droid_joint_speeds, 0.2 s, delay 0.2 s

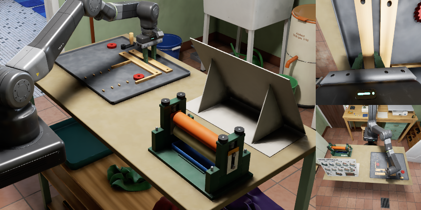R joints -24 76 27 0 77 112, 767 247 18, 0 -1 -100, -100 -4 0, 33. Torso joints 499. Base. Camera -288 -1275 890, 50 70 -51, 81 -59 -1

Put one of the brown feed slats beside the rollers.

[0.15, -0.47, 0.70, 0.00, -0.23, -0.15, 0.99, 0.000, 0.000, 0.000, 0.00]
